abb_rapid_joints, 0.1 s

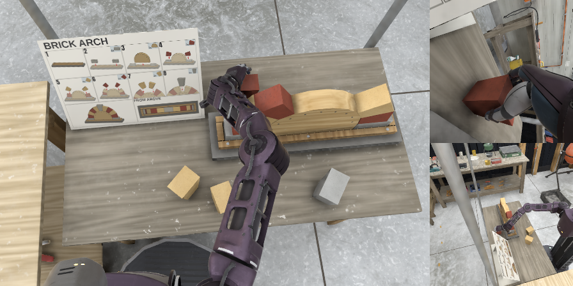R joints 84 22 -123 57 48 -48 53, 675 -231 825, 5 -50 -87, 100 9 0, 59, tips 13 5 106, 17 76 106, 3 78 105, -11 79 102, -23 80 90. Torso joints 650. Base. Camera 134 -161 1873, 32 1 -95, 3 -100 0
MoveAbsJ [84.3,22.2,-122.5,56.6,48.4,-47.8,52.7], vmax, fine, tool0;
g_MoveTo 59.3;
Set_thumb [12.9,5.2,105.5];
Set_index [17.5,76.2,105.7];
Set_middle [3.1,77.9,105.4];
Set_ring [-10.9,79.3,102.4];
Set_little [-22.9,80.2,89.7];
Set_torso [650.4];
Set_base [0.0,0.0,0.0];

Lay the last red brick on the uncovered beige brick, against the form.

MoveAbsJ [84.3,22.3,-122.5,56.6,48.3,-47.8,52.7], vmax, fine, tool0;
g_MoveTo 66.5;
Set_thumb [13.0,-0.6,104.8];
Set_index [17.4,78.9,105.1];
Set_middle [3.1,79.1,105.4];
Set_ring [-11.0,79.0,102.4];
Set_little [-22.9,80.2,89.8];
Set_base [-0.1,0.0,0.0];
